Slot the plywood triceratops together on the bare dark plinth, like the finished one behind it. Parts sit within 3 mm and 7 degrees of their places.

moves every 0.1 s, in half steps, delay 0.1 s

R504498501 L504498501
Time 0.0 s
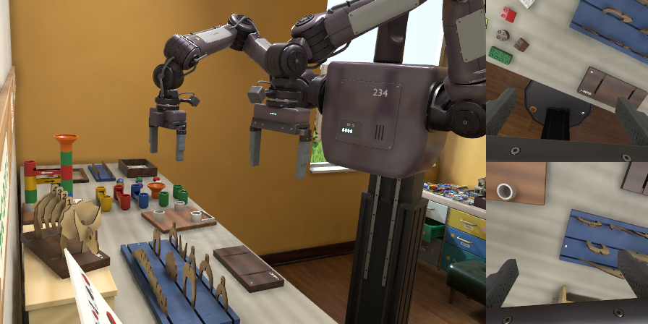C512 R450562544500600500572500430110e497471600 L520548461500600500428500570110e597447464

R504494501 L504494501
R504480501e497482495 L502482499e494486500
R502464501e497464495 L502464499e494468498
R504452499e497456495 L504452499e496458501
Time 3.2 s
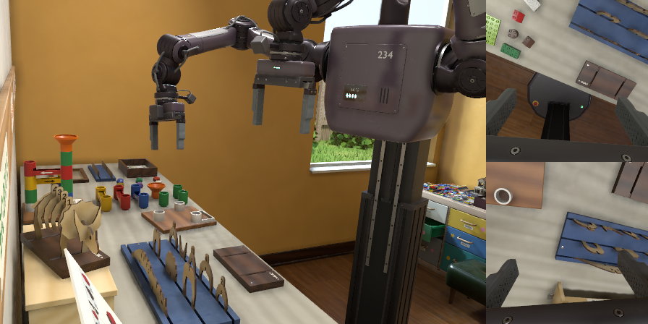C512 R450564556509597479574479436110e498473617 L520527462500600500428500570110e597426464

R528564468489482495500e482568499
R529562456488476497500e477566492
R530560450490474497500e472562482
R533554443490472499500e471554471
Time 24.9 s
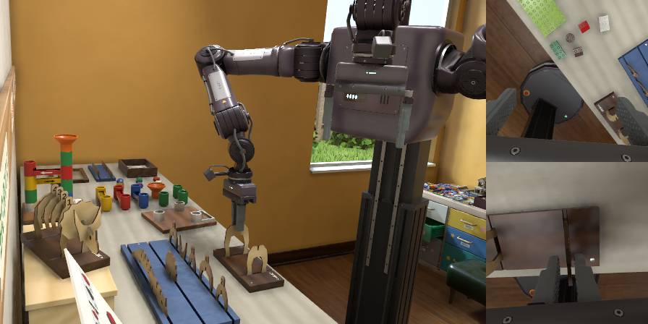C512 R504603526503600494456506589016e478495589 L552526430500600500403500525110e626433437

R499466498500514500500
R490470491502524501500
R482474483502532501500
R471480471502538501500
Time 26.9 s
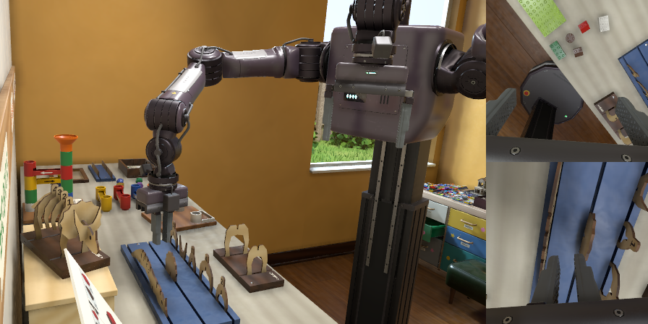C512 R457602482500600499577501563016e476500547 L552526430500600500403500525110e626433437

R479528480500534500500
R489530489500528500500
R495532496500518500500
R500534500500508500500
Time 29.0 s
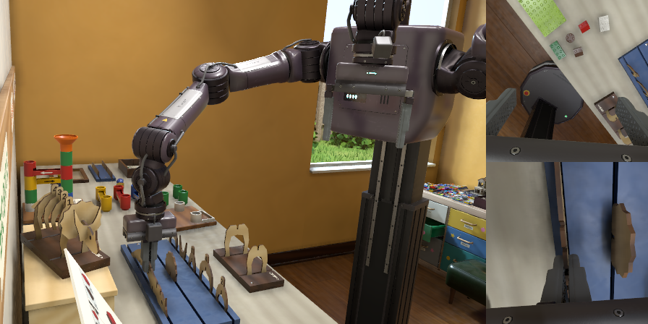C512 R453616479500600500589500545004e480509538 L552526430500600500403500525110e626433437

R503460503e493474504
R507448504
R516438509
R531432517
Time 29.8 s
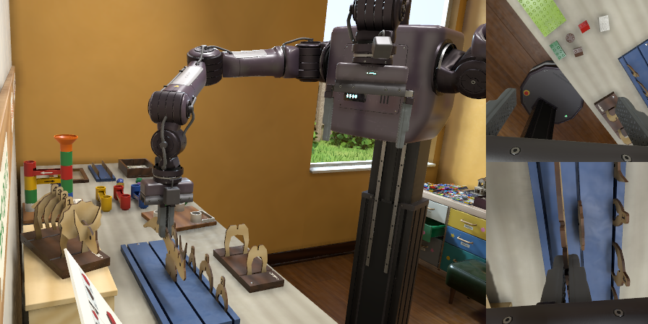C512 R465593486499600499589501545004e474497556 L552526430500600500403500525110e626433436

R596474550e496488545
R596486550e498488531
R596496550e500490523
R596504550e500492516
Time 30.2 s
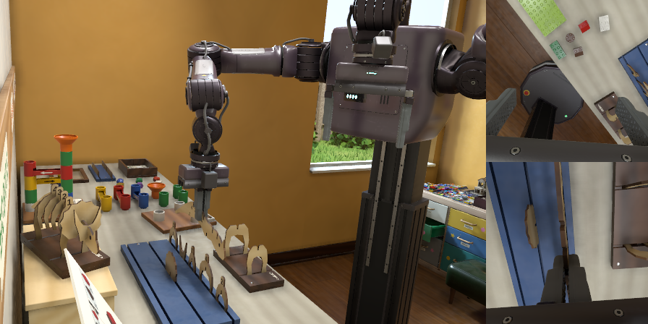C512 R486588496499600499589501545004e473494565 L552526430500600500403500525110e626433436

R593512547
R587516545
R573516537
R556520530
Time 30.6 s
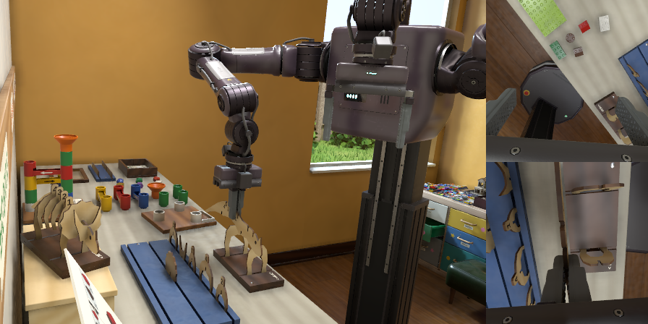C512 R505591506499600500589501545004e473496567 L552526430500600500403500525110e626433437

R536522518 L502500501
R520520510
R509516505
R502512501
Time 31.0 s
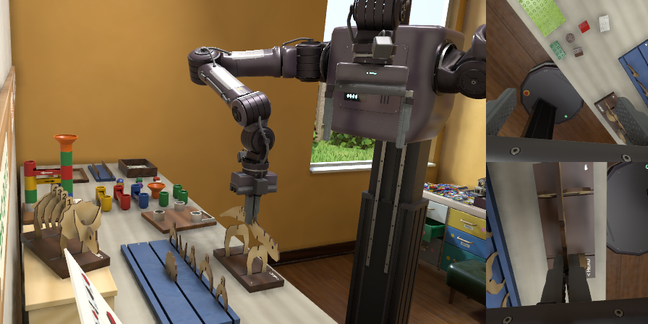C512 R512596510500600500589500545004e474499566 L552526430500600500403500525110e626433436

R502508501
hold
hold
hold
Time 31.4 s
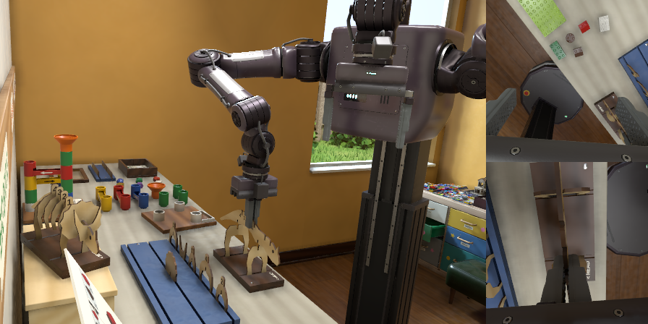C512 R512597510500600500589500545004e474500566 L552526430500600500403500525110e626433436

R501502502
R501504502
R501506502500502500500
R499506502
R499508502
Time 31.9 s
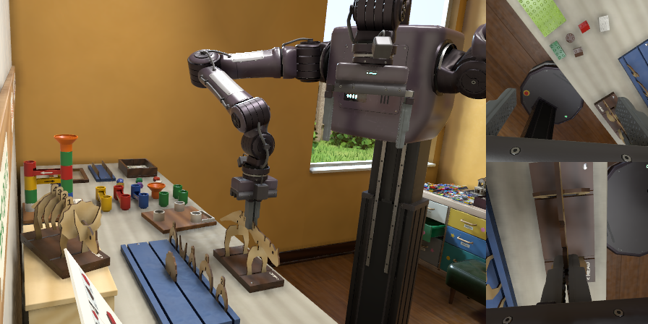C512 R512598510500600500590500544004e474500566 L552526430500600500403500525110e626433436

R502510501
R502510501
R502510501
R502510501
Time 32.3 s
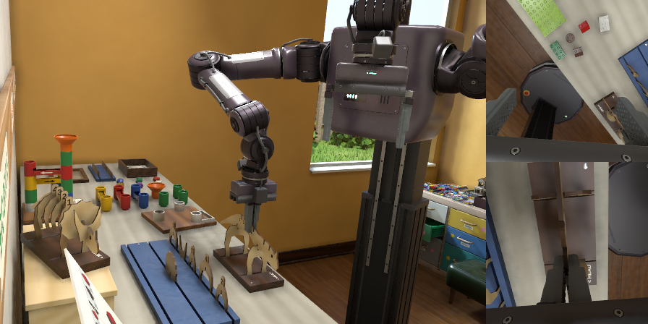C512 R511601510500600500590500544004e474502566 L552526430500600500403500525110e626433436

R502508501
R502508499
R505506497
R505506497
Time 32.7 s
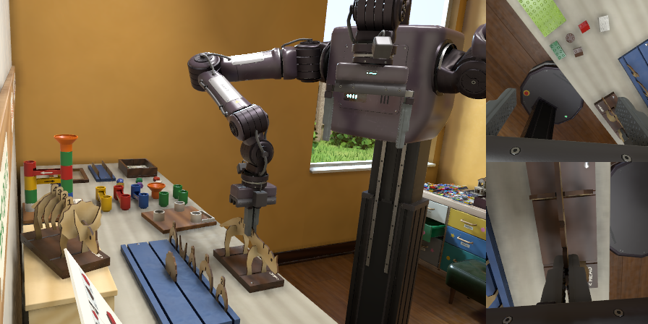C512 R512603509500600500590500545004e474503565 L552526430500600500403500525110e626433436

R503504497
R503504497
Re498496493
R502500501
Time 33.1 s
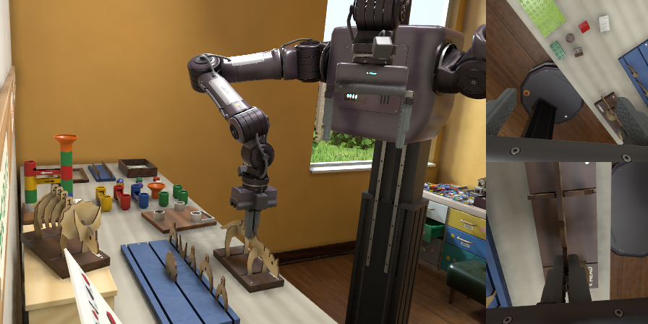C512 R512604509500600500590500544004e474503564 L552526430500600500403500525110e626433436

hold
hold
R501500502500500500512
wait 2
R502500501
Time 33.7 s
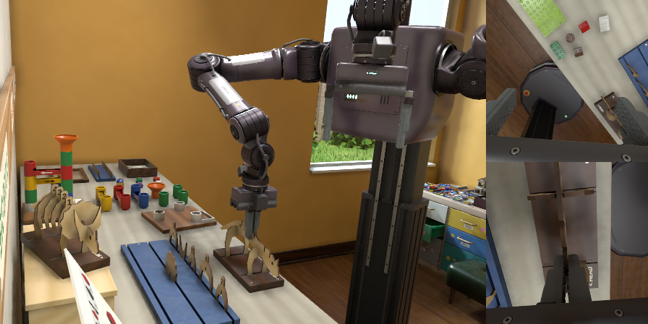C512 R512604509500600500590500544004e474503563 L552526430500600500403500525110e626433437

hold
hold
R502494501
R502484501
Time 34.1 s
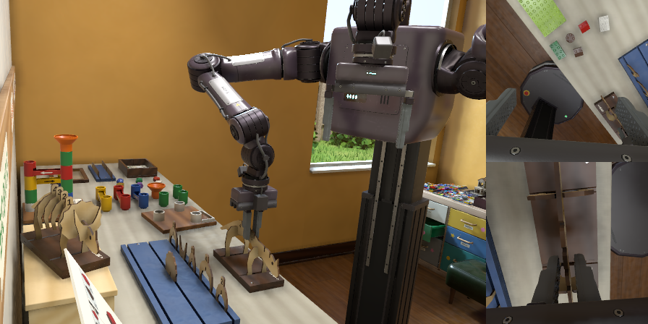C512 R512604509500600500590500544016e474503563 L552526430500600500403500525110e626433437

R502472501
R502466501
R499466502
R496468499
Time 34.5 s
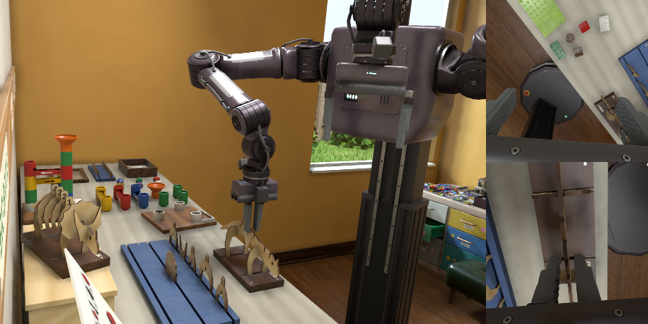C512 R512598509500600500590500544016e474500565 L552526430500600500403500525110e626433437

R482476497
R461484491
R440496485
R419508479e500492508
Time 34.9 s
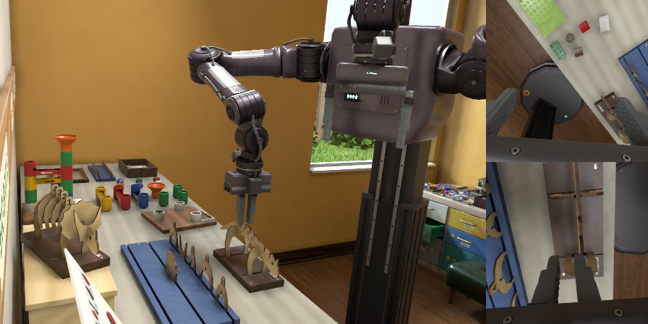C512 R504594507500600500590500544016e474497568 L552526430500600500403500525110e626433437

R407518476e499494502
R405526476e499498487
R415534478
R432538483
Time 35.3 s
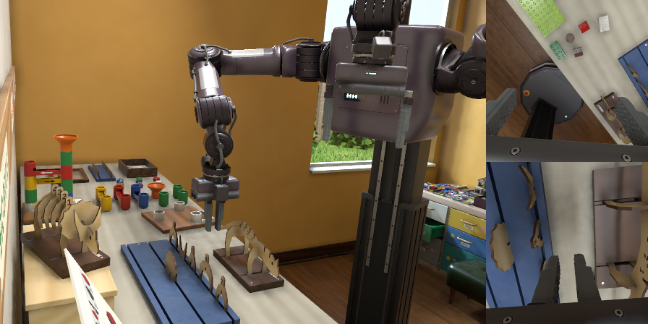C512 R483600501500600500590500545016e474497566 L552527430501600500403500525110e626433437

R455540490
R476538496
R492534498
R500528500
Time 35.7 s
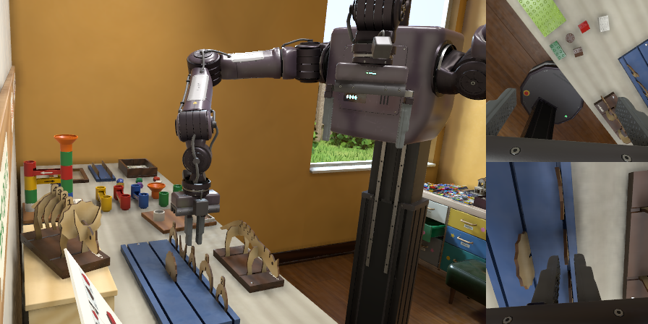C512 R476609500500600500590500545016e474501563 L552526430500600500403500525110e626433437

R502518501
hold
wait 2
R501498502500500500484
hold
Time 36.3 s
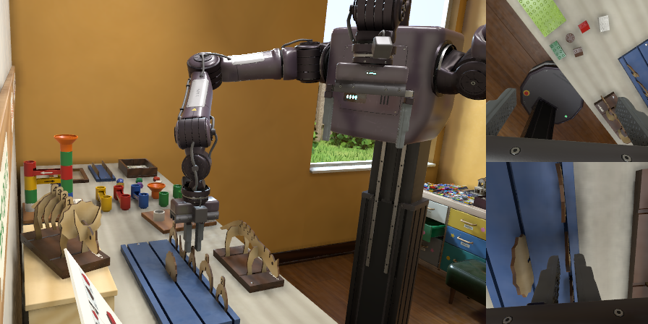C512 R476611500500600500590500545016e474502562 L552526430500600500403500525110e626433437

hold
hold
hold
hold
R502494501
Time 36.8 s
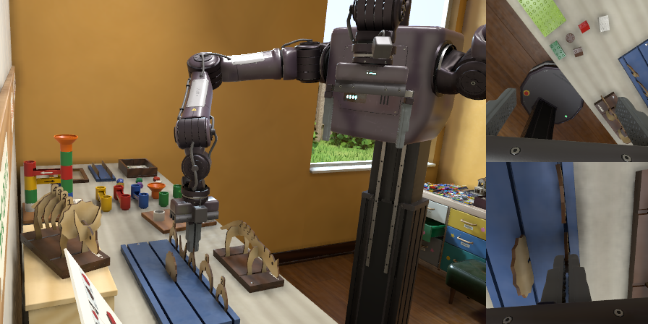C512 R476611500500600500590500544003e474502563 L552526430500600500403500525110e626433437

R502484501
R502474501500496500500
R504466499500490500500
R508462500500482500500
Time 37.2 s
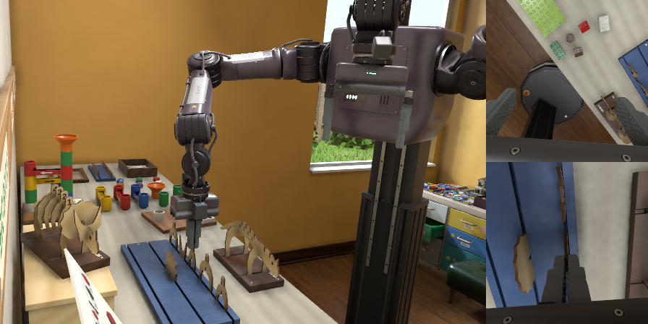C512 R476608500500600500589500546003e474500564 L552526430500600500403500525110e626433437

R514460502500472500500
R522460504500464500500
R530462504500462500500e498474499
R536462506500462500500e499474498
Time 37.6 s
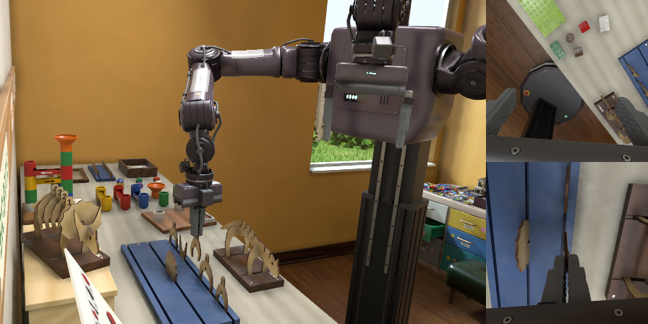C512 R479599500500600500576500565003e473495566 L552526430500600500403500525110e626433437

R540460505500462500500e499482502
R542462505500462500500e500488500
R542462505500462500500e499482496
R542464505500462500500e499484496
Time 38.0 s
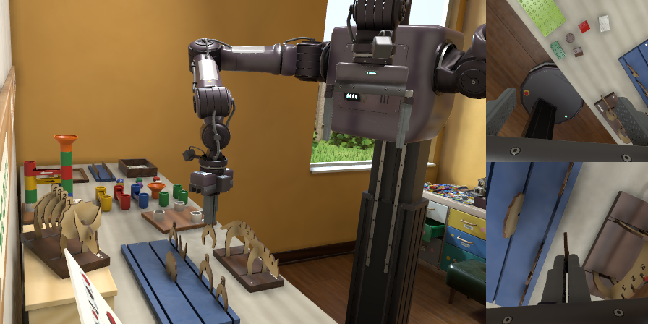C512 R488591501500600500554500584003e473491567 L552526430500600500403500525110e626433436

R543468508502462501500
R544470506500462500500
R542472505500462500500
R542476505500462500500
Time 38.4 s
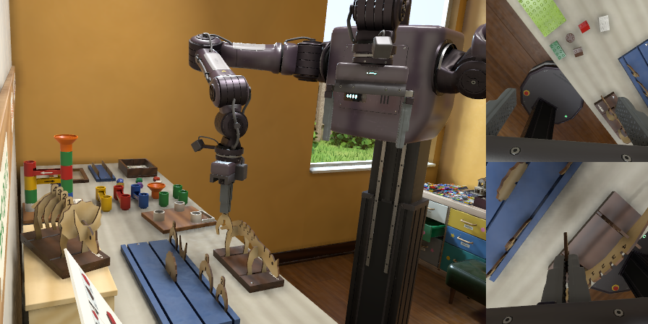C512 R497584502500600500527500596003e473488566 L552526430500600500403500525110e626433436

R542480505500462500500e500482485
R542484505500464500500e503474476
R544488506500462500500e503476474
R542496507500462500500
